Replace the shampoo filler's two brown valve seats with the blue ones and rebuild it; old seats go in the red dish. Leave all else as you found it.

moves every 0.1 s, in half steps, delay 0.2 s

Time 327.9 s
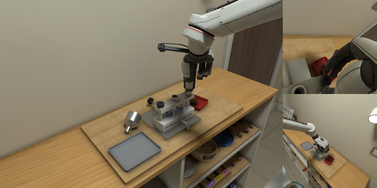C532 R544613428502600499502501600034t521539677i533594678m509594678r486557594l470555584e603509319

R503498499503462504500
R502498501501464503500
R502498501499466502500
R502498501501466503500
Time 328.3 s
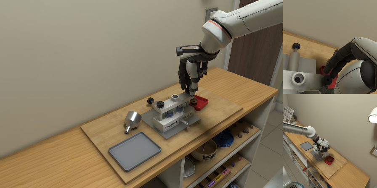C532 R544613428501600500475500597034t521539677i533594678m509594678r486557594l470555584e606509315

R503498499501466503500
R503498499500466500500
R502498501500464500500
R502500501499466502500
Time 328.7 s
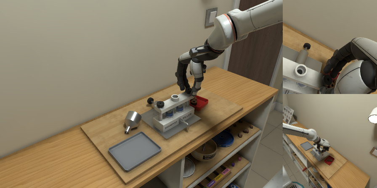C532 R545612428502600500448501585034t521539677i533594678m509594678r486557594l470555584e605509315

R502500501499466502500
R500498500501466503500
R500498500499462502500
R502498501499454502500
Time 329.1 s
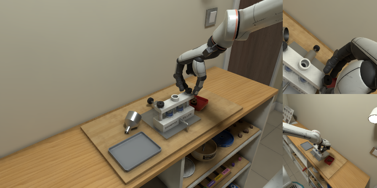C532 R544612428501600501429500571034t521539677i533594678m509594678r486557594l470555584e604508318

R501498503499450502500
R500500500499446502500
R501500498497438501500
R503500499497426501500
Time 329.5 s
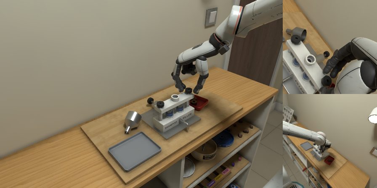C532 R544612428501600501406500534034t521539677i533594678m509594678r486557594l470555584e601509327

R502500501497414501500
R502500501496406498500
R503500499496400498500
R503502499496398498500
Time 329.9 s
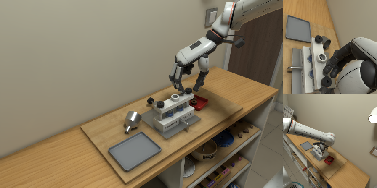C532 R544612428500600502403500476034t521539677i533594678m509594678r486557594l470555584e597513345

R502502501496410498500
R500502500495448497500
hold
hold
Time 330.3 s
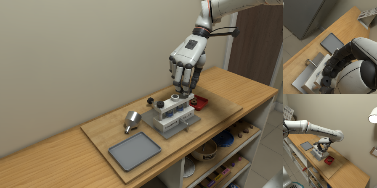C532 R544612428499600501435500424034t521539677i533594678m509594678r486557594l470555584e591520360

hold
hold
Rt500501500m500499500
Rt500505500i500496500m500495500
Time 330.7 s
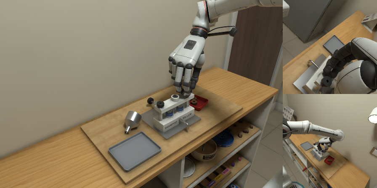C532 R544613428500600500434500425034t521539677i533594678m509594678r486557594l470555584e591521361

R503498499502502501500
Rt500505500i500496500m500495500
R502498496500502500500t500504500i500496500m500495500
R501498498501504498500t500499500i500496500m500495500
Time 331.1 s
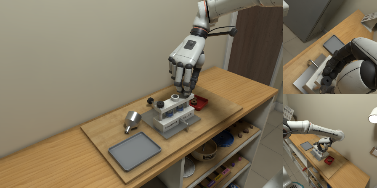C532 R544613428500600500434500425024t521544677i533590678m509588678r486557594l470555584e591521361

R501498498t500499500i500496500m500495500
R502498496500502500500i500495500m500501500
R503498499500504500500i500495500m500501500
R503498499500514500500t500502500i501500500m500499500
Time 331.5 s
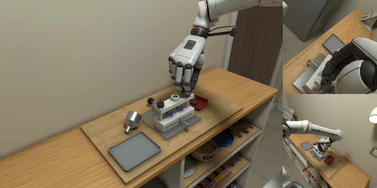C532 R544613428501600500432501427022t521542677i534585678m509586678r486557594l470555584e591520360

R503498499500550500500t501509498i499497499m500495499r500500499l500500499
R503498499502584501500t501516496i499494498m499492497r500500496l501500496
R502498496502600501500t502519494i498490496m499490495l501501496
R502498496504602502500m499490496r500500496l501501496
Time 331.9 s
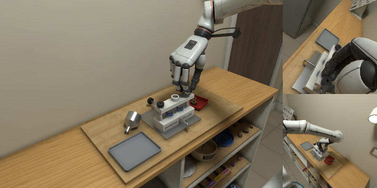C532 R544613428502600499407501464018t521546676i534585678m509585678r486557591l470555582e595516353

R502498496504594502500t503518495i498490497m500490496r500500496l501501496
R502496496504584502500r500501496
R501496498504574502500r500501496l501501497
R502498496504562500500t502518495r500501496l500501497
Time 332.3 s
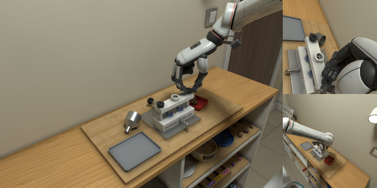C532 R544613428501600498405501532017t521546676i534584678m509584678r486557586l470557577e600510333

R502498496504552500500
R502498496503548499500r500501496l500501497
R502498496503546499500
R501498498503542499500
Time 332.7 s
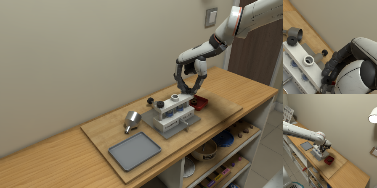C532 R544613428500600499425501567017t521546676i534585678m509584678r486558582l470558574e603509321

R501498498501536498500r499502498l500501499
R502498496501534498500
R502498496501534498500
R503500499501534498500
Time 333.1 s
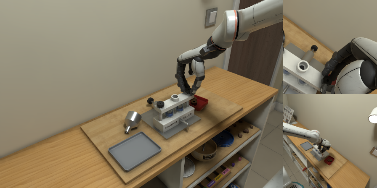C532 R544613428500600500447500585017t521547676i534585678m509584678r486560580l469559572e605509316

R503500499501534498500
R502498496501536498500
R501498498501536498500
R503500499501536498500
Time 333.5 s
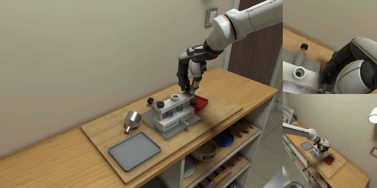C532 R544613428500600500472500596017t522547676i534585678m509584678r486560580l469559572e606509314

R503498499501536498500
R503498499500538500500
R503500499500550500500
R503498499499566497500
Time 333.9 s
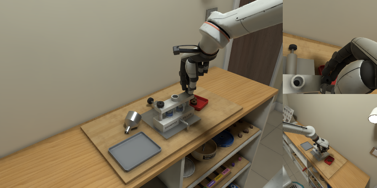C532 R544613428500600500496500600017t522546676i534585678m509584678r486560580l469559572e605509316

R503498499499578497500
R503498499501588498500t499517495r500501499
R503498499500596500500
R503498499498600499500
